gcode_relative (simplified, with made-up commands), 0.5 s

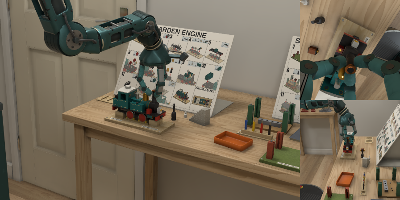R 525 -26 923, 0 0 -100, -99 -12 0, 15, tips 0 -16 152, 14 8 152, -13 8 152. Base. Camera -600 -1058 1433, 69 64 -33, 69 -73 2

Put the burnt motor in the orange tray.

G91 G1 X0.3 Y0.0 Z7.2 A0.0 B0.0 C0.0 S25.1
M100 (index) 0.1 -0.2 1.1
M100 (middle) -1.3 0.2 0.5
